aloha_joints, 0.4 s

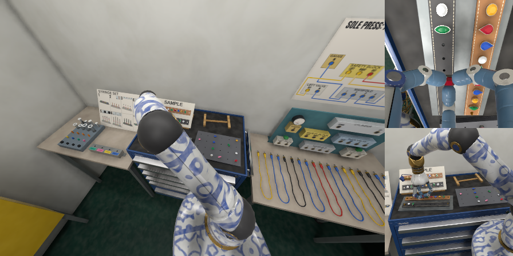R joints -55 38 -39 87 25 65 71, 507 243 1028, -1 -1 -100, 49 -87 1, 10, tips 0 -13 133, 12 6 133, -11 6 133. Torso joints 582. Base. Camera 18 138 1605, 66 -11 -74, -17 -99 0
[-0.959, 0.664, -0.687, 1.514, 0.436, 1.134, 1.246, 0.07, 0.000, -0.013, 0.133, 0.012, 0.006, 0.133, -0.011, 0.006, 0.133, 0.582, 0.000, 0.000, 0.000]

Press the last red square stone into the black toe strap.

[-0.955, 0.748, -0.649, 1.429, 0.469, 1.125, 1.285, 0.00, 0.000, -0.010, 0.131, 0.008, 0.004, 0.130, -0.006, 0.004, 0.130, 0.582, 0.000, 0.000, 0.000]
